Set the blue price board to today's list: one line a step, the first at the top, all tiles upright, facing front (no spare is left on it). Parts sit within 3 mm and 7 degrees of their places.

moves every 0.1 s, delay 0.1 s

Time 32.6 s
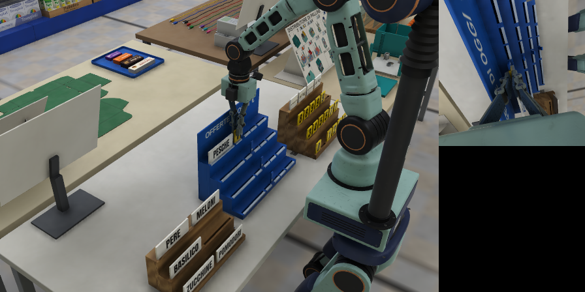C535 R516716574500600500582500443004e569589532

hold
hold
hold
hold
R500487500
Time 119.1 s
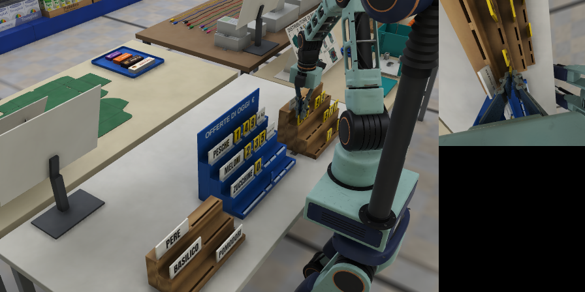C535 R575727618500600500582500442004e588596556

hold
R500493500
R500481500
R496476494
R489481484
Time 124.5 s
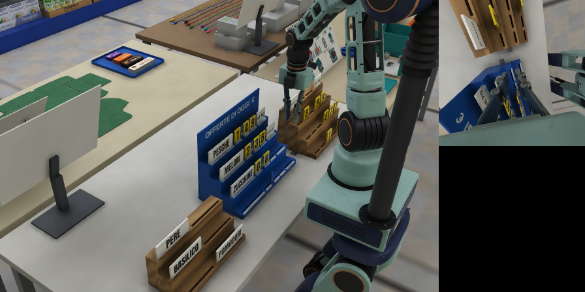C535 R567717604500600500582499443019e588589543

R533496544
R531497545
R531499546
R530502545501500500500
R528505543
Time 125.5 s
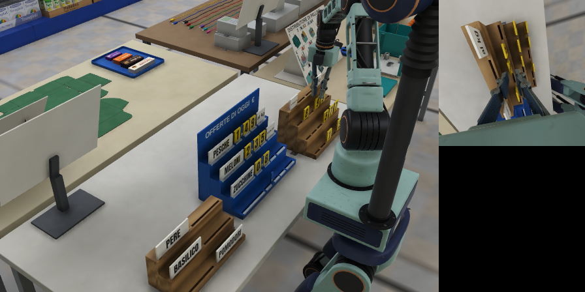C535 R596721647500600499582499443019e596609572

R499516500
R499508500
R499503500
hold
R500500500
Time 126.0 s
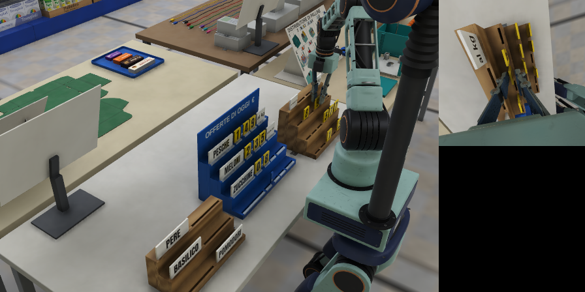C535 R596728647500600500582500443019e596610573

hold
hold
hold
R499500500
R499500500500500500481
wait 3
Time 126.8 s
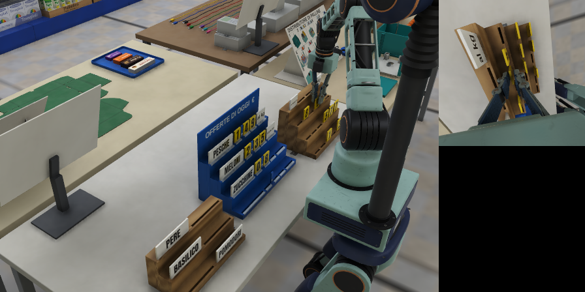C535 R596727647500600500582500443004e596610573

hold
hold
R500498501
R500487500
R499476499
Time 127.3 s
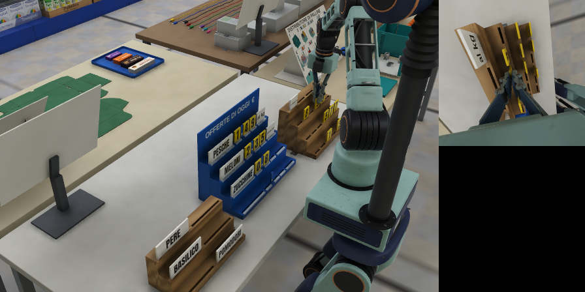C535 R596727648500600500582500443003e596609572

R494471493
R489472486
R484475478
R480479472
R476485467
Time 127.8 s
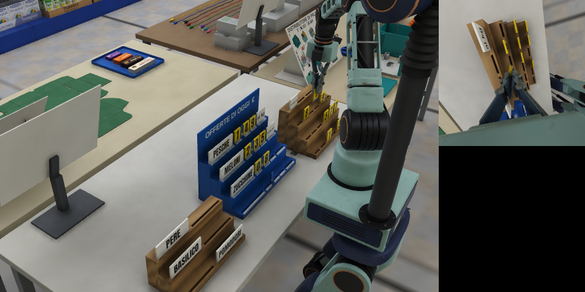C535 R591713642501600501582500442003e594602564

R473491463
R470497460
R469502459
R468506457
R468509456
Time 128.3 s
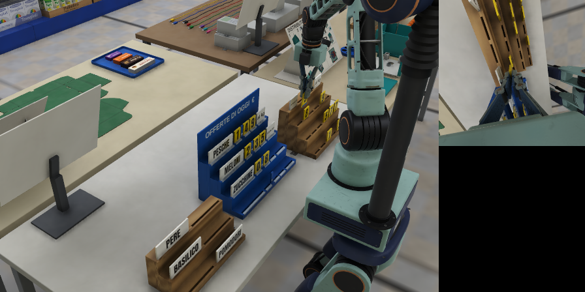C535 R576709622501600501582500442003e590591548

R469512456
R469515457
R469517458
R470518460
R473520463
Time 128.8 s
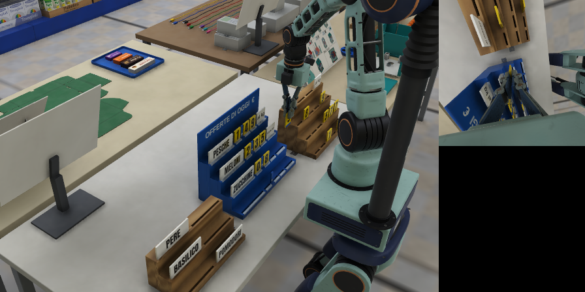C535 R559716598501600501582500443003e585587537

R475521467
R480522473
R484522478
R491523488
R497521497
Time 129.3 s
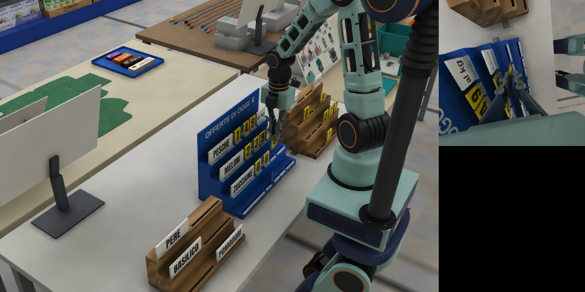C535 R547729581501600500582499443003e578589539

R500515500
R501508500
hold
hold
hold
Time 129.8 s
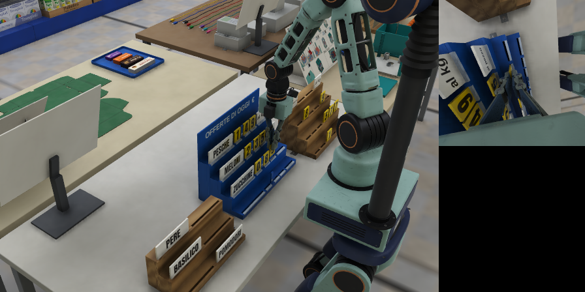C535 R547734580500600500582500443003e576591542

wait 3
R499501500
R499503501
R500505501
R500506500
R500506500
R500506500
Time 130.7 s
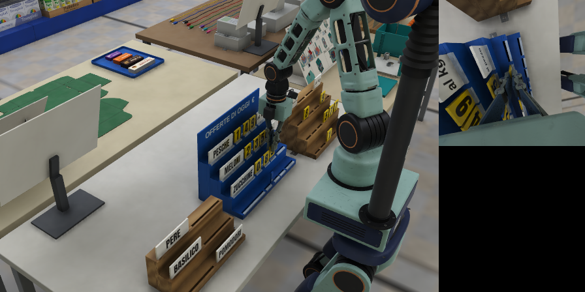C535 R546737580500600500582500443003e575592544

R500505500
R500503500
R500502500500500500510
R500501500500500500508
hold
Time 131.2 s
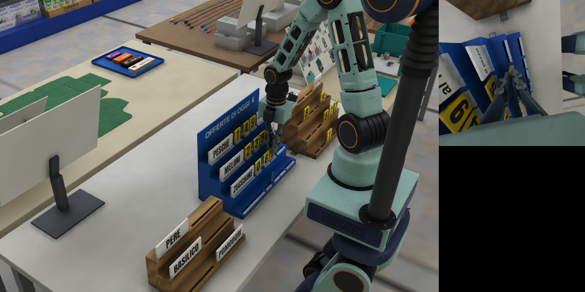C535 R546739580500600500582500443008e574593546

hold
hold
hold
R500487500
R501474501
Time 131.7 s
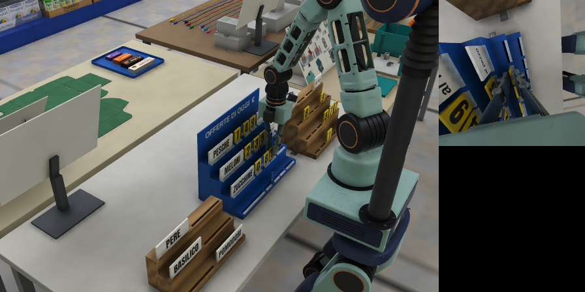C535 R546738580501600500582499443014e575592544

R506468509
R512468519
R518468529
R521469535
R523470539
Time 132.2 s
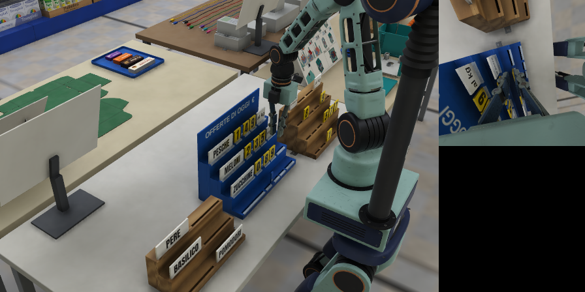C535 R551723588500600500582500443014e582587537

R524473541500500500505
R526476543
R526480545
R526483547
R527487546
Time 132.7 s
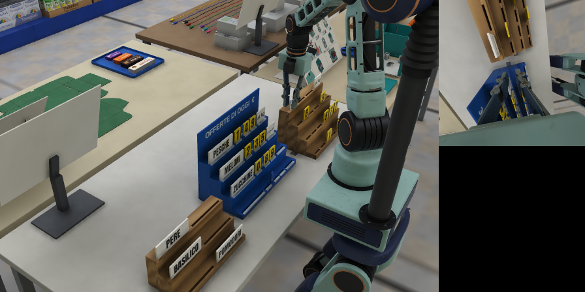C535 R564708611500600500582500443019e587589542

R528491547
R528494548
R528497548
R528499548
R528501548
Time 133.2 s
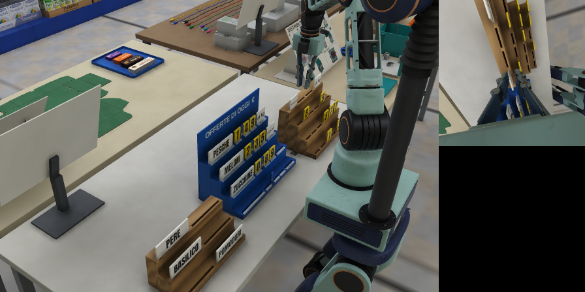C535 R579704636500600499582500442019e591597557

R527503548
R526506546
R525509544
R521512537
R516515529
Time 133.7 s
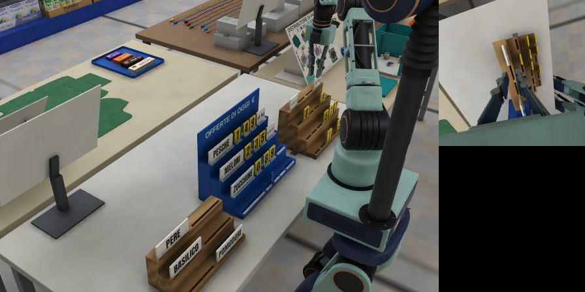C535 R595707664500600499582500442019e597619580

R509518517
R503521506
R500515501
R500509499
R500503500
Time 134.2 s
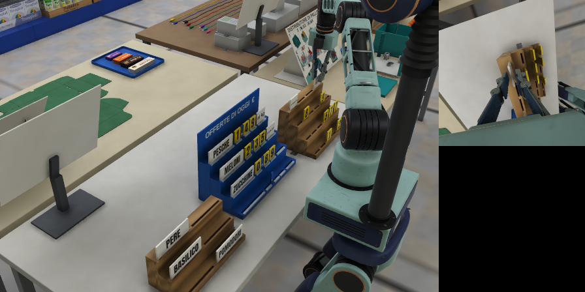C535 R598715670500600500582500442019e598625584

hold
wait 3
R500500500500500500481
hold
hold
hold
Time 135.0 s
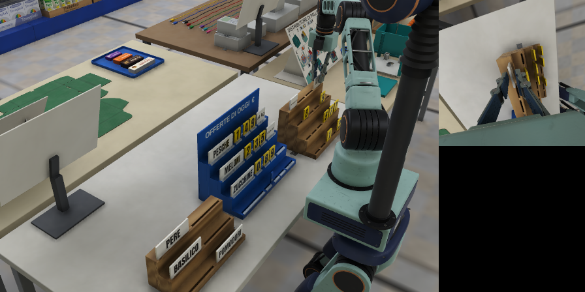C535 R598716670500600500582500442019e598625584

hold
hold
hold
hold
R500494500
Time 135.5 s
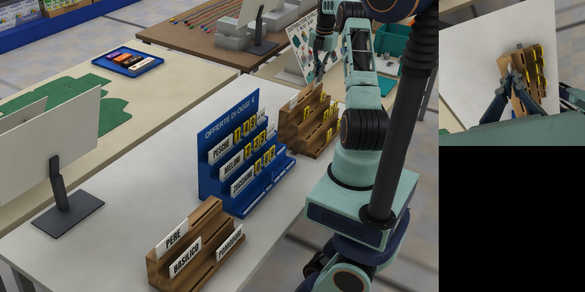C535 R598716670500600500582500442004e598625584

R500482500
R497474494
R492476483e492476484
R487483472
R483489464
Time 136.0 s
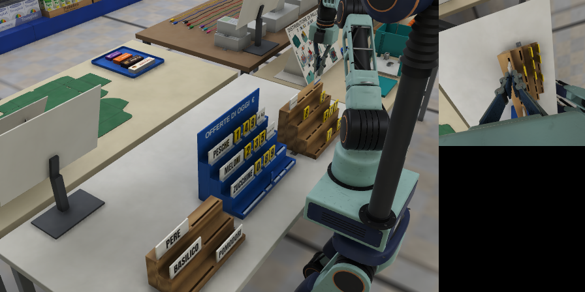C535 R596706665500600501582500442003e596615577

R481494457
R478498454
R476502451
R475505451
R474508451
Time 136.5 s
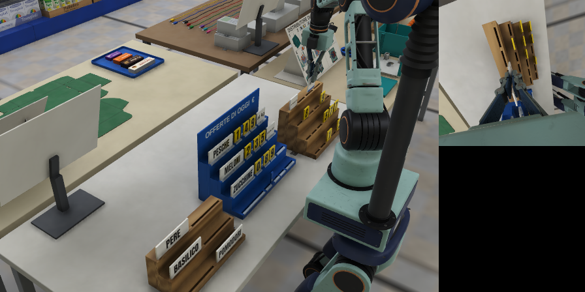C535 R585705641500600501582500442003e591597558

R474511452
R474513454
R473515454
R473518456
R472521458
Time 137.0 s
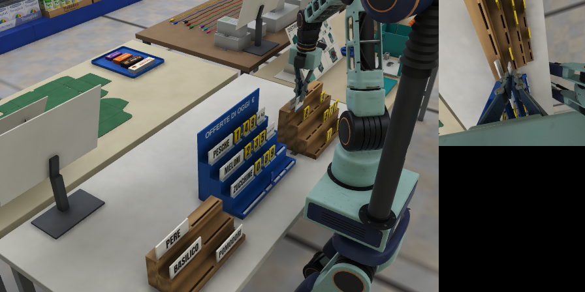C535 R570712615500600501582500442003e587590544

R473523461
R474524463499500500500
R477525468
R481525474
R488524483
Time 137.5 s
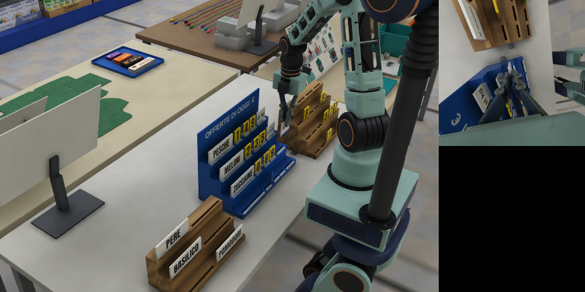C535 R557725595501600500582500442003e581590542

R495524492
R499519499
R500511500
R500504500
hold
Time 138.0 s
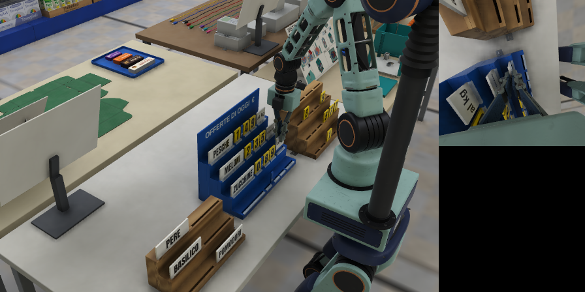C535 R554735592500600500582500443003e579593547

hold
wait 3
R500501500
hold
R501503500
R501505500
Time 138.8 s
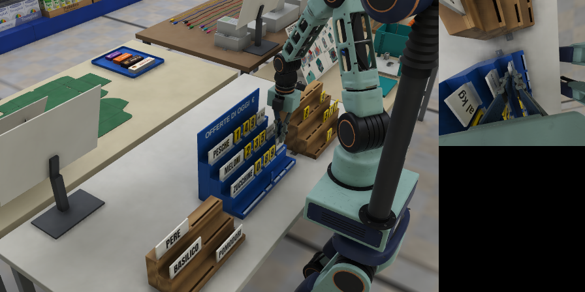C535 R554735592500600500582500443003e579593548

R500506500
R500506500
R500506500
R500505500
R500503500
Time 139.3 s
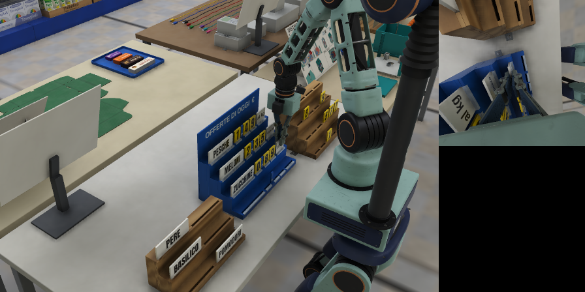C535 R554738592500600500582500443003e578594550

R500502500500500500510
R500501500500500500508
hold
hold
hold
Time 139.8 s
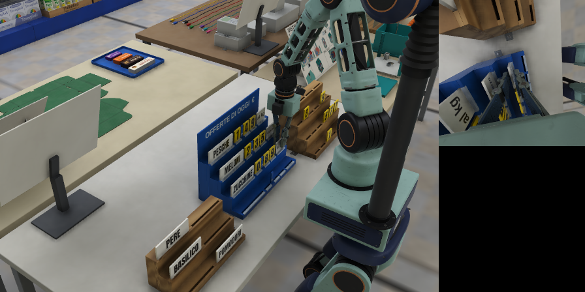C535 R554739592500600500582500443014e577595551

hold
hold
R500487500
R499475498
R494474490
R488479480
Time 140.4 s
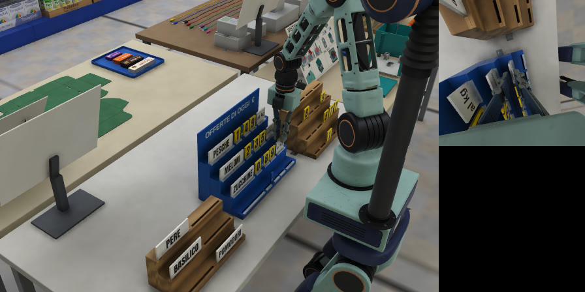C535 R554732591500600500582500442014e579592547

R483483470
R480486463
R477490458
R475492456499500500505
R473493453
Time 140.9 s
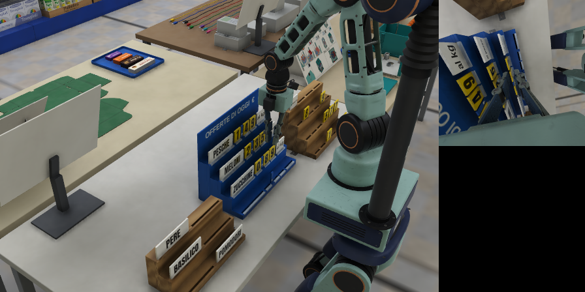C535 R544724573501600501582500443014e580586532

R472495452
R472496451
R473497452
R473497451
R472498451
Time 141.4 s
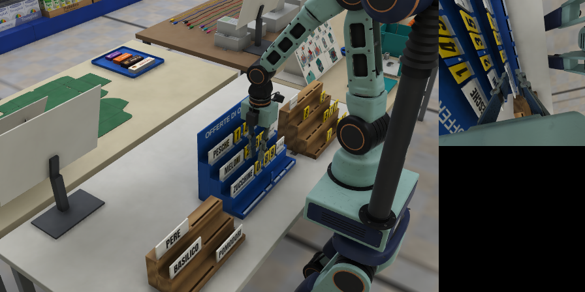C535 R529721547501600501582500443019e579584521

R473499452
R473500452
R474500451
R474500451
R473501450
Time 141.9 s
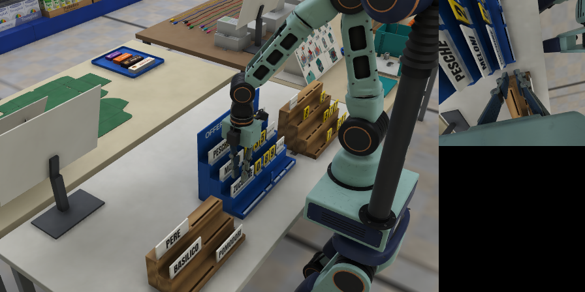C535 R515721520501600501582500443019e573584517

R473501450
R474502451
R474503451
R473504452
R473505452
